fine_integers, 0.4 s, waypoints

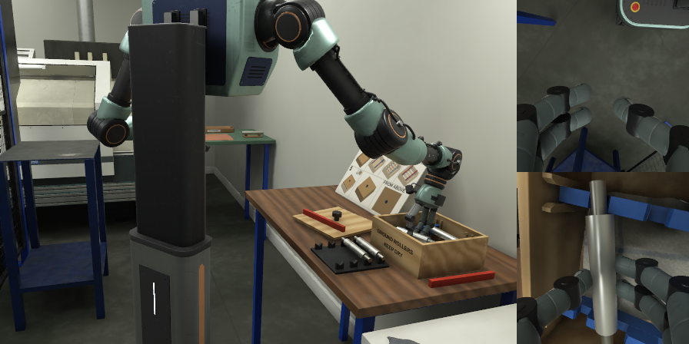R 380 -492 80, -30 19 -94, 85 -40 -35, 15, tips 0 -16 145, 12 16 146, -12 16 146. L 303 299 137, 0 0 -100, -100 0 0, 18, tips 0 18 145, 12 -17 147, -12 -17 147. Base. Camera -787 -681 525, 82 52 -24, 54 -84 3
38002,-49184,7987,-23744,-14942,2122,1514,0,-1592,14466,1152,1625,14631,-1152,1639,14645,30279,29926,13690,-22232,22183,-23,1787,0,1775,14537,1152,-1737,14694,-1152,-1705,14663,0,0,0

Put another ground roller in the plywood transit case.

37775,-48974,9137,-23891,-14228,1803,54,0,1480,12685,1152,-812,13453,-1152,-904,13460,30269,29919,13691,-22234,22185,-11,1797,0,1731,14537,1151,-1749,14693,-1152,-1712,14658,1,-2,-1
